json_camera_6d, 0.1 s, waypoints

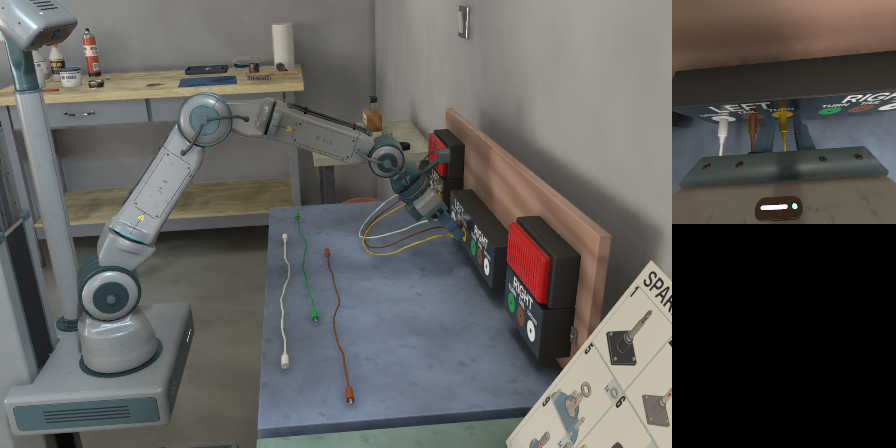R 250 12 1331, 68 65 32, 8 37 -93, 26. Base. Camera 589, -4 -93 -37
{"arm": {"position": [0.250, 0.012, 1.331], "rotation": [0.725, -0.660, -0.199, 0.083, 0.371, -0.925], "gripper": 0.026}, "base": [0.000, 0.000, 0.000]}

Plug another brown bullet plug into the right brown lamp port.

{"arm": {"position": [0.248, 0.010, 1.330], "rotation": [0.723, -0.660, -0.204, 0.079, 0.372, -0.925], "gripper": 0.026}, "base": [0.000, 0.000, 0.000]}
